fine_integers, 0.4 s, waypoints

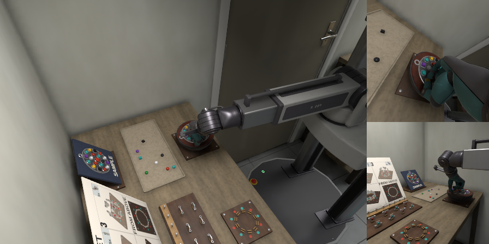R 638 -92 57, 1 4 -100, -9 -99 -4, 0, tips 18 37 103, 20 58 102, 7 33 76, -8 30 69, -17 31 61. Base. Camera 882 548 828, -21 -69 -69, -96 29 0
63824,-9238,5664,-30952,1453,-137,0,1762,3704,10293,1969,5831,10200,692,3276,7631,-842,2971,6927,-1700,3066,6106,0,0,0

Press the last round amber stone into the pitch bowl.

63835,-9225,5660,-30862,1449,-78,0,1747,3917,10186,1924,5476,10213,687,3276,7621,-866,2976,6724,-1625,3089,6232,-19,-3,0
